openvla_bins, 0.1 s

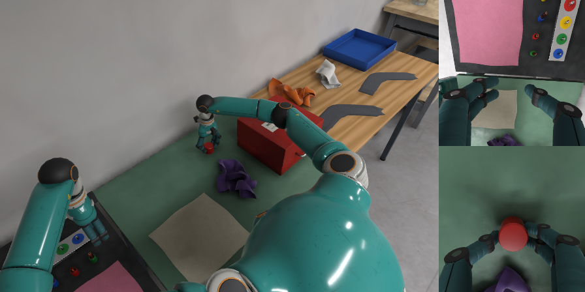R -46 6 1307, 3 71 71, 73 -50 47, 32, tips 0 -24 145, 12 26 146, -12 24 146. L -328 226 792, 3 71 70, -69 -49 53, 39, tips 0 29 146, 12 -28 147, -12 -28 147. Base. Camera 948, -2 -71 -70

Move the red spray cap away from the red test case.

128 128 128 128 128 128 47 128 120 130 128 135 130 128 134 130 128 128 128 128 128 128 81 128 128 128 128 128 128 128 128 128 128 128 128
